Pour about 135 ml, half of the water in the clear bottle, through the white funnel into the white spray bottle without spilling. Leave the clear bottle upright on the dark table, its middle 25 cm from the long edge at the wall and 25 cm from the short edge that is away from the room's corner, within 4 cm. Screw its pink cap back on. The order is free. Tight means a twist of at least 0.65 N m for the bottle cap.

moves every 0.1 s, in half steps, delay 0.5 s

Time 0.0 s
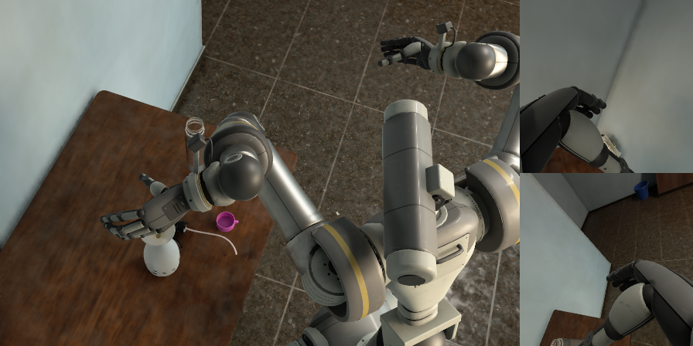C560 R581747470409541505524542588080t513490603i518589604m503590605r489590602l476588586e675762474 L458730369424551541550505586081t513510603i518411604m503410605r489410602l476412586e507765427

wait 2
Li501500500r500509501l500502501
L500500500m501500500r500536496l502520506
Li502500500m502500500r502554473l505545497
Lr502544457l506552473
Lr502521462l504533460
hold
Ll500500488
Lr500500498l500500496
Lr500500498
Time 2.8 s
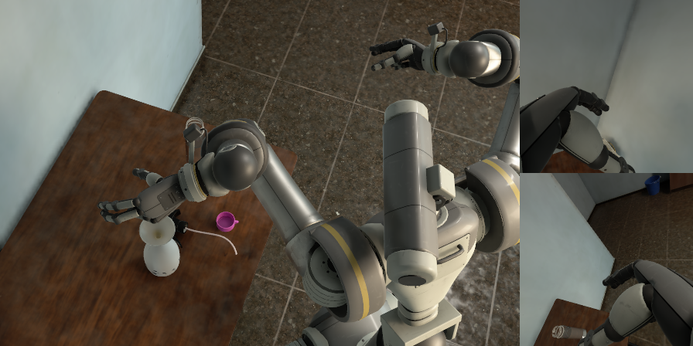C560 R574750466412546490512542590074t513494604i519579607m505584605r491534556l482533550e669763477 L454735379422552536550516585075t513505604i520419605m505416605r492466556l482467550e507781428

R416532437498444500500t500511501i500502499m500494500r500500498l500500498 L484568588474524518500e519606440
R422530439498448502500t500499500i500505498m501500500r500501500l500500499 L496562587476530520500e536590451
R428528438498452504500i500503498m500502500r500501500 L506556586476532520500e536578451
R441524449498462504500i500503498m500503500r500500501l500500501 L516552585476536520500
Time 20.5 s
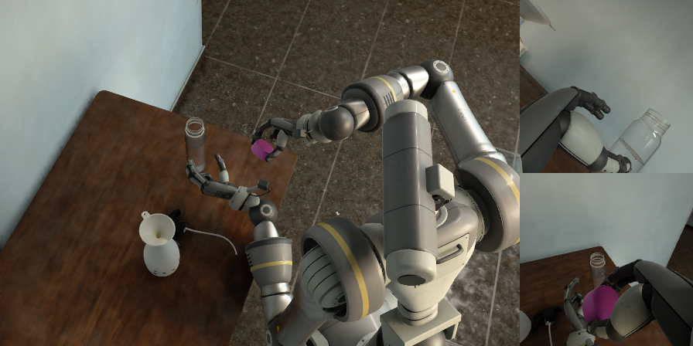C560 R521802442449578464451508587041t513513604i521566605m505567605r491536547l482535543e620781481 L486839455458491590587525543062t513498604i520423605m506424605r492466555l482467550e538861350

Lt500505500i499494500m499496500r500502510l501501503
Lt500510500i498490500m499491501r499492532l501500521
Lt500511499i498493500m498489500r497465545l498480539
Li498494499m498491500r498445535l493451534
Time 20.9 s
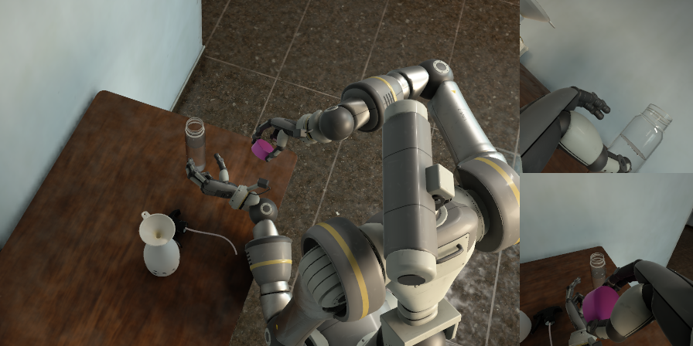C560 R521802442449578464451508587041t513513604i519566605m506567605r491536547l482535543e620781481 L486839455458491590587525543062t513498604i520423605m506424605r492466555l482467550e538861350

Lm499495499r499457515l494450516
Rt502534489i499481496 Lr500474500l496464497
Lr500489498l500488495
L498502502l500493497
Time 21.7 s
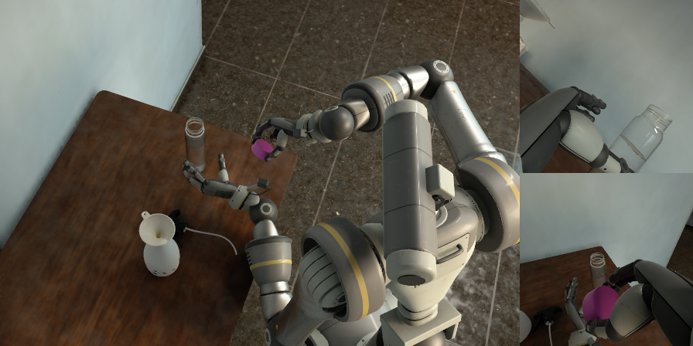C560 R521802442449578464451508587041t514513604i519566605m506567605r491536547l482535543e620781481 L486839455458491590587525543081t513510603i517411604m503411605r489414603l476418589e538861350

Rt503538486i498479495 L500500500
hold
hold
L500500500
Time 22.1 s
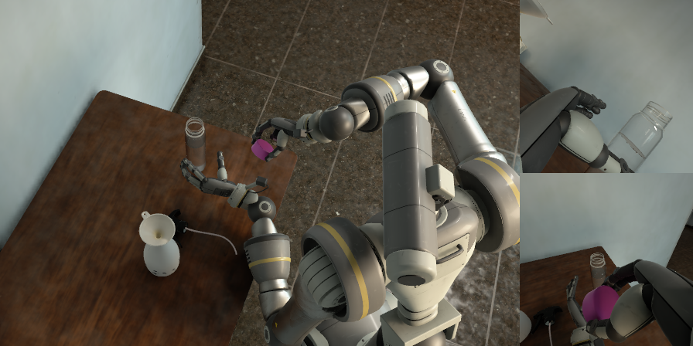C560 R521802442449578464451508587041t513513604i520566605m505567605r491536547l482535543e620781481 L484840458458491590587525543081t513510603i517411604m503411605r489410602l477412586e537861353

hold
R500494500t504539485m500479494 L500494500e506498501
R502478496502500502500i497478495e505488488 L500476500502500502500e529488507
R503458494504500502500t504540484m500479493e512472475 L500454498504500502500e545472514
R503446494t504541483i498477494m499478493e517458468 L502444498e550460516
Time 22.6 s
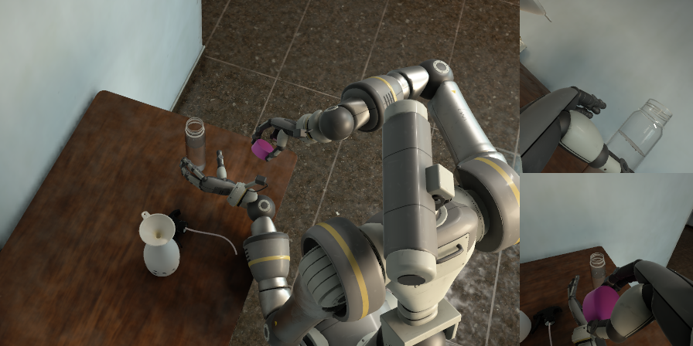C560 R521802442449578464451508587041t512513604i520566605m505568605r491536547l482535543e620781481 L484840458458491590587525543081t513510603i517411604m503411605r489410602l476412585e537861353

R502448498t505542483i498477494e519456468 L502448498500500500500e550456516
R498460504t505542482e519462468 L500460500e550456516
R499472506498500500500t505543481i497476493m499477492e517468468 L498474502498500498500e543454514
R498488504498500498500e516480472 L500492500496500498500e535458511
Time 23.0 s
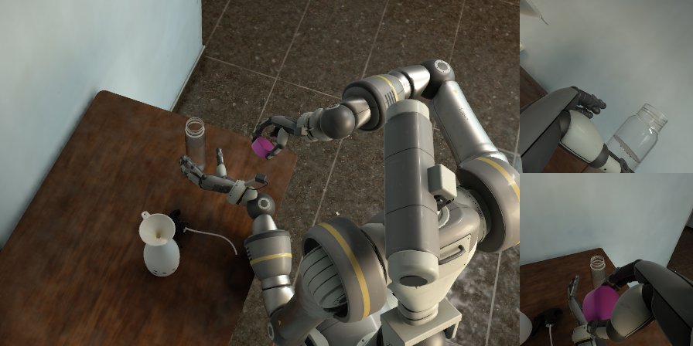C560 R521797441448578465451506587041t512513604i519566605m506568605r491536547l482535543e621778479 L484834458458489590586525544081t513510603i517411604m503411605r489410602l476412585e543858355

R498504504498500498500 L500508500e529480507
R496508504 L500510502498500498500e515498507
Le506504503
hold
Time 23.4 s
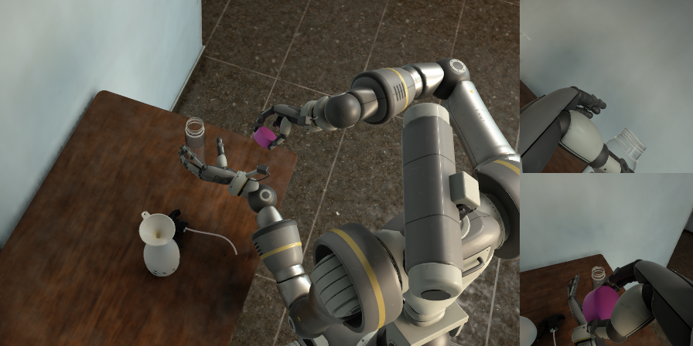C560 R521787441448578465451507587041t512514604i519566605m505568605r491536547l482535543e625768471 L484824458458489590587525543081t513510603i517411604m503411605r489410602l476412585e553848358

R501494494500500500500
L498502502
L493512513500498500500e474498504
L488520525500496500500e453494512
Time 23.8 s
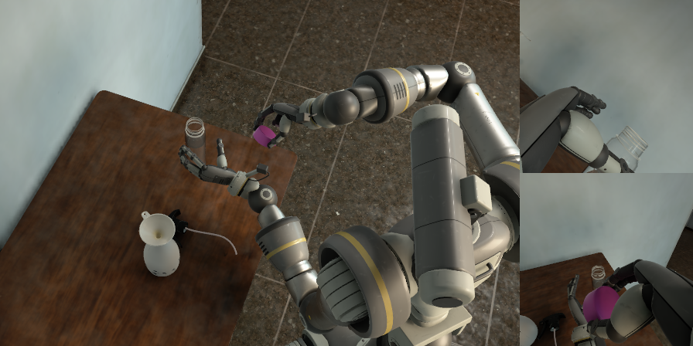C560 R520788442449578464451508587040t512514604i519566605m505567605r491536547l482535543e626769470 L484826458458492590587525543081t513510603i517411604m503411605r489410602l476412585e557845359

L481532538500492500500e440488528
L476544546500490500500e436484542
R500500502 L474544551500490500500e436478550
L476536546500492500500e448474551
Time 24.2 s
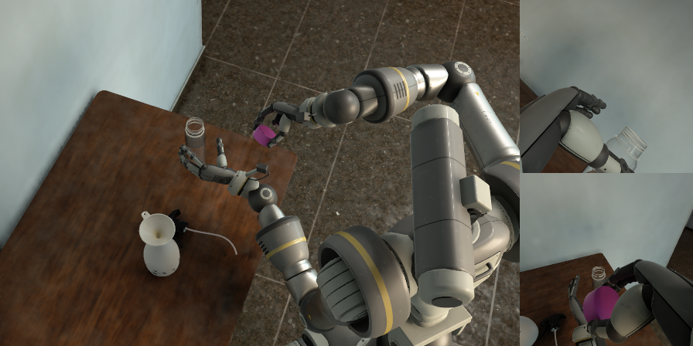C560 R521788442449578464451509587040t512514604i519566605m505567605r491536547l482535543e626768470 L484827459457491590587525543081t513510603i517411604m503411605r489410602l476412585e555845360

L479524536
L484516528
L490510519
L493506513
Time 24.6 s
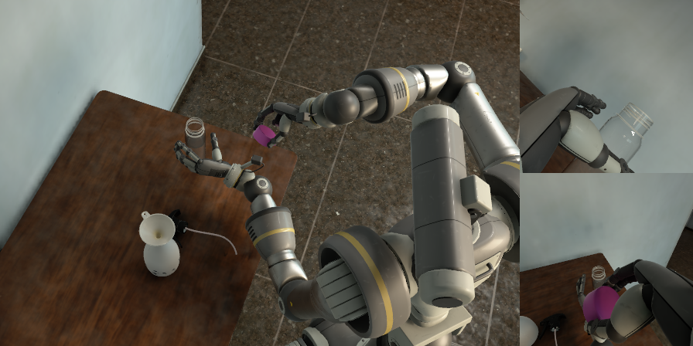C560 R521788442449578464451509587040t512514604i519566605m505567605r491536547l482535543e626768470 L479835468451491587583525549081t513510603i517411604m503411605r489410602l476412585e541842368

hold
hold
hold
hold
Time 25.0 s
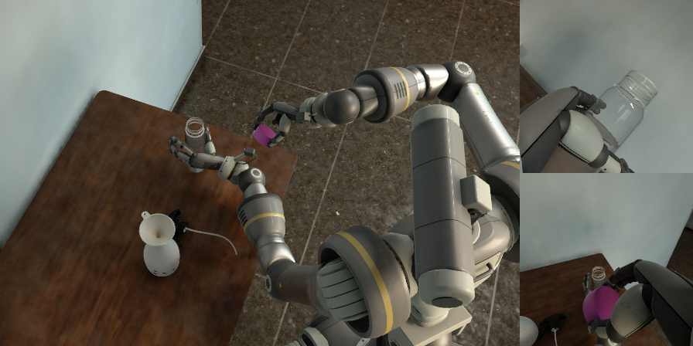C560 R521787442449578464451508587040t512514604i519566605m505567605r491536547l482535543e626768470 L475839475450491586582525551081t513510603i517411604m503411605r489410602l476412585e536838376

Lt500497501i500501500m500501500r500501500l500501501
Li501502500m500514500r500509501l499507504
Lt500501500i501511503m500519501r500519503l498516507
Lt500498500i502519503m499514502r498519502l496517507
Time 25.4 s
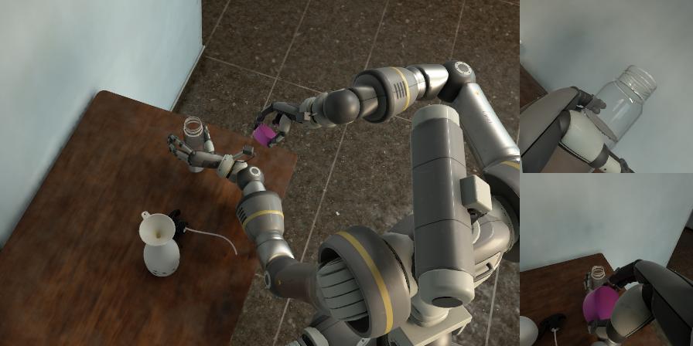C560 R521787442449578464451508587040t512514604i519566605m505567605r491536547l482535543e626768470 L475840475450491586583525551081t513510603i517411604m503411605r489410602l476412585e536837377

Lt502487501i502519503m500518497r498519500l497517505
Li501519501m500518496r500519498l500517502
Li501520500m501518495r501518497l503516501
Li500520498m501516493r502517495l505516499
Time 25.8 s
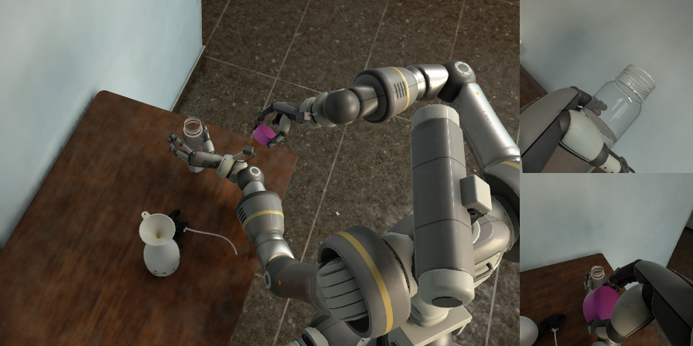C560 R521787442449578464451508587040t512514604i519566605m505567605r491536547l482535543e626768470 L475840475450491586583525551077t513509604i518417606m503422605r489419604l475419589e536837377

Li500519497m501515492r502517493l506515497
Li498519496m500514491r502516492l506515496
Li497518495m500513490r502515491l506514495
Li495518494m501513489r502513490l505513493
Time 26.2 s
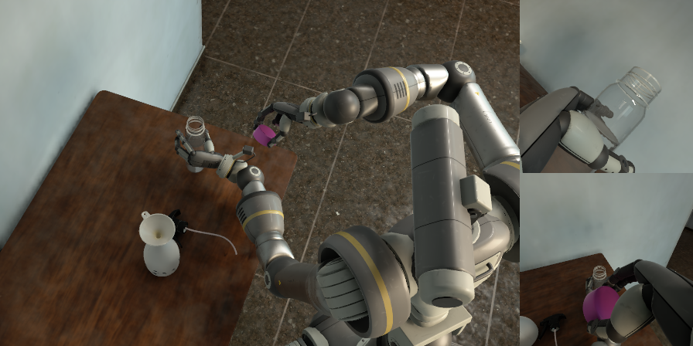C560 R521787442449578464451508587040t512514604i519566605m505567605r491536547l482535543e626768470 L475839475450491586583525551048t515500604i520436609m503444602r488443603l474441594e536837377

Rt504544481i499476494
Li496516494r502513489
L500494500t495494500i498517492r502512489l504506496
L500486500t494495500r502512488
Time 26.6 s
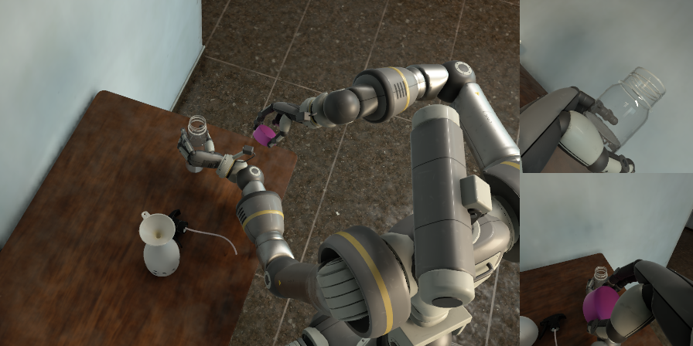C560 R521787442449578464451508587040t512514604i519566605m505567605r491536547l482535543e626768470 L475839475450491586583525551037t516501604i521448607m503456596r490461596l480457591e536837377

L500474500t492495500m501509492r502512488
L502464500t491496500i498512495
Rt506541483i497478494m500478493 L500460500t490496500
Rt505533489i497482496m500482495l500501500 L500462500e491500495
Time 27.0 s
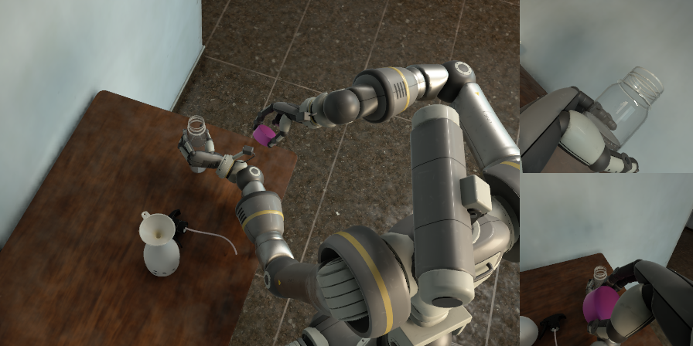C560 R521787442449578464451508587040t511514604i521566605m505568605r491536547l482535543e626768470 L475839475450491586583525550034t520502604i517453605m504458594r491464594l480462589e536837377

Rt505532490i497483497m500483496 L500472500e483498493
L500482500e486498497
L500490500
hold
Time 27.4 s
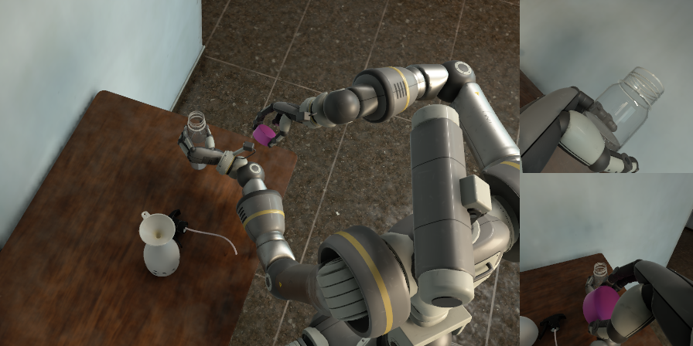C560 R521787442449578464451508587040t511514604i521566605m505568605r491536547l482535543e626768470 L475833475450491586583525551032t520501604i517455604m504459594r491464593l481462589e537838376

Rt504533489i498482496m500482495
Rt504534489i498481496
Rt504535488m500481495 L500500498
Rt504536487i497480495m499481494 L505498489500498500500
